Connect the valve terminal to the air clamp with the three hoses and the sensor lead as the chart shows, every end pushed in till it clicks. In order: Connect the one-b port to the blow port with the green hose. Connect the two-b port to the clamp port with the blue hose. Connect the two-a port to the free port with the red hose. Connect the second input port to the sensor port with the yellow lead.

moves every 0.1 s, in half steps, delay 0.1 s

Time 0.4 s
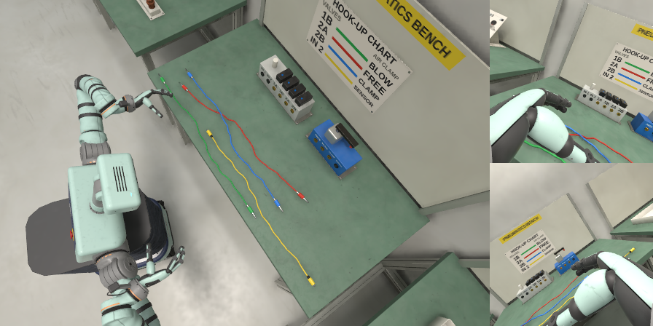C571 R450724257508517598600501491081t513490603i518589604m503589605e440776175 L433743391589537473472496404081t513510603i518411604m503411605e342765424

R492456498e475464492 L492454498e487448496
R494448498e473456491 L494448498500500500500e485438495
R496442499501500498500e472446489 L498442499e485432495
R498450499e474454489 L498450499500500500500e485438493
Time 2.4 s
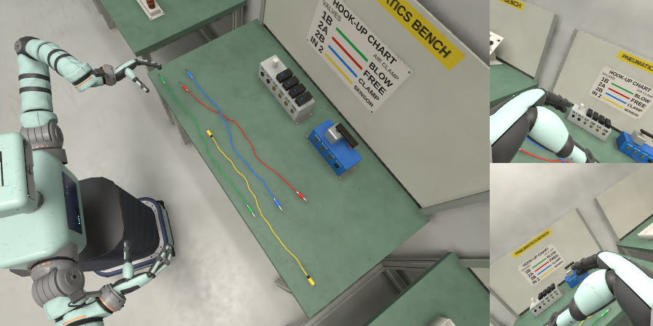C571 R449680257508517598600501491081t513490603i518589604m503589605e417730167 L433699390589536473472497404081t513510603i518411604m503411605e327704417

R500460500e482450492 L499460502499500502500e489432488
R502462501e482454492 L500462500e491434489
R500470500499500502500e481460494 L500472500e491434489
R500482500e483472494 L500482500e491444489
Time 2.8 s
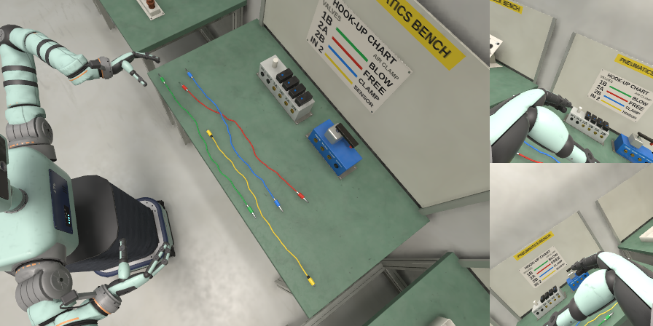C571 R449672257508517598600501491081t513490603i518589604m503589605e412719165 L433691390589537472472496404081t513510603i518411604m503411605e324689415

R500492500e489486494
Re497496497 L498498499499500502500
hold
hold
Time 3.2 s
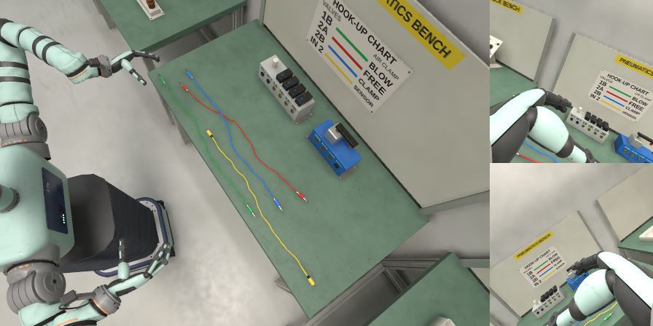C571 R450672257508517598600502491081t513490603i518589604m503589605e410715164 L433690391589537472472496404081t513510603i518411604m503411605e323682413

R496494499
hold
B505497508
B514491523
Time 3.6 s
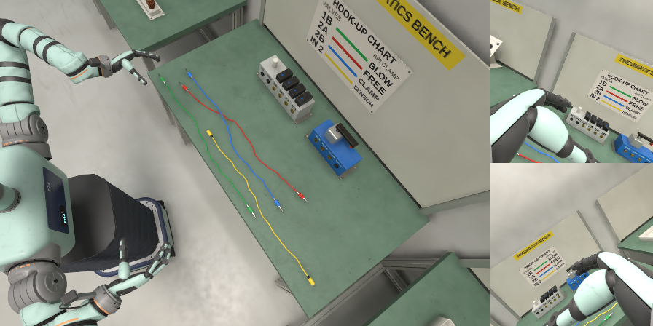C571 R450671257508517598600502492081t513490603i518589604m503589605e410715164 L433690391589537473472496404081t513510603i518411604m503411605e323682413

L506498500 B524485539
B533481552
B538478560
B539478561
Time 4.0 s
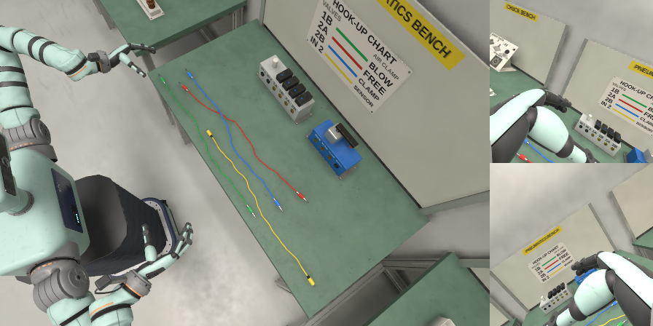C571 R465671269495517598600502505081t513490603i518589604m503589605e434715170 L431690399592537484485496401081t513510603i518411604m503411605e320682408

B535480556
B528484546
B518489530
hold
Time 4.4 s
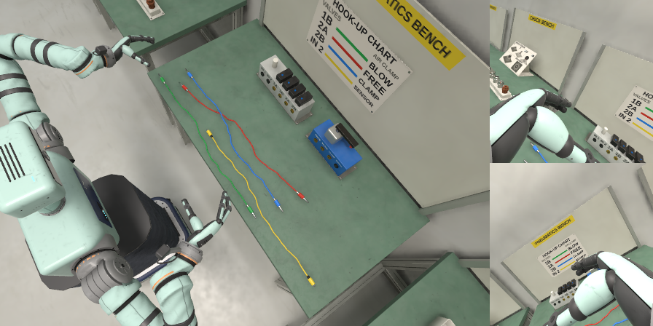C571 R484672285480517596598503520081t513490603i518589604m503589605e469715184 L430690409593538499501496400081t513510603i518411604m503411605e316683399

hold
hold
hold
hold
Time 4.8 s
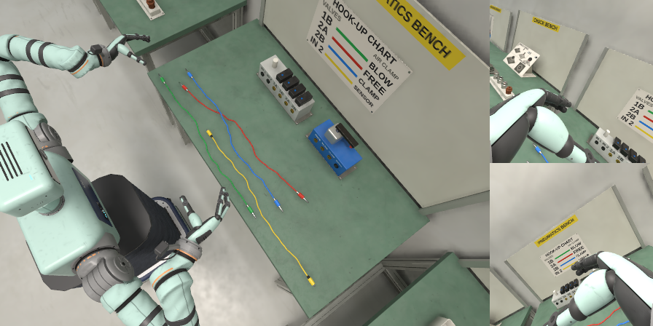C571 R482671286479517596598502521081t513490603i518589604m503589605e473715186 L427690409593537500501496400081t513510603i518411604m503411605e316683398

hold
hold
hold
hold
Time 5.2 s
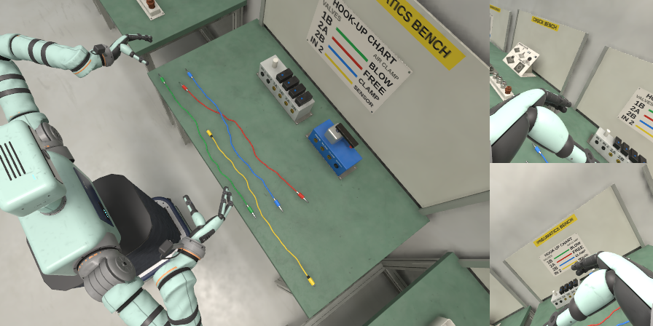C571 R484672286479517596598502521081t513490603i518589604m503589605e473715186 L429690409593537500501496400081t513510603i518411604m503411605e316682398

hold
E500503
E500521
E499551
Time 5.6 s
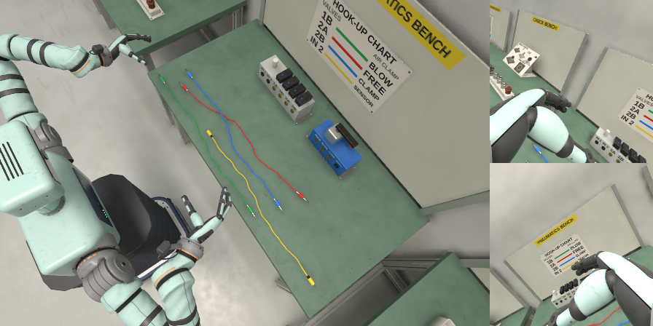C571 R483671286479517596598502521081t513490603i518589604m503589605e473715186 L428690409593537500501496400081t513510603i518411604m503411605e316682398

E498584
E498609
E498618
E498608
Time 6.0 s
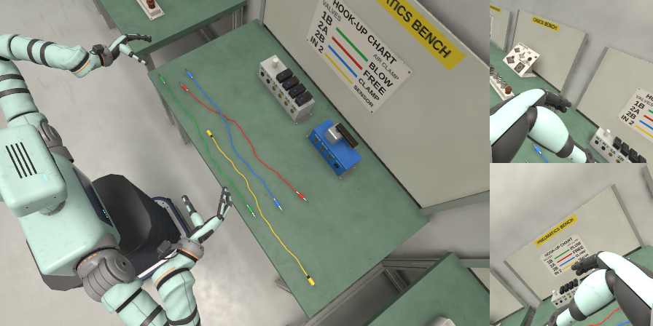C571 R483671286479517596598502521081t513490603i518589604m503589605e473715186 L428690409593537500501496400081t513510603i518411604m503411605e316682398

E498580
hold
hold
hold
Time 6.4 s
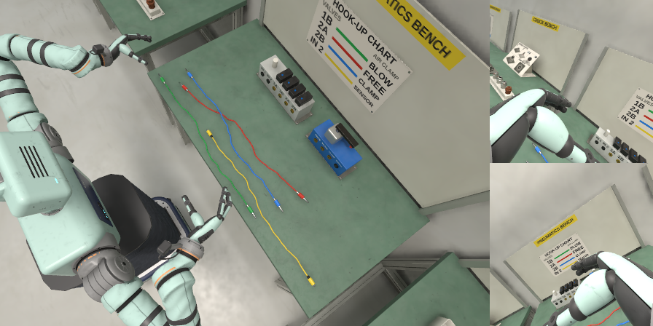C571 R484671286479517596598502521081t513490603i518589604m503589605e473715186 L428690409593537500501496400081t513510603i518411604m503411605e316682398

hold
hold
hold
hold
hold
hold
Li501500500m501500500
Li502500500
Lm502500500
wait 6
Ri501500500m501500500
Ri502500500
Rm502500500
hold
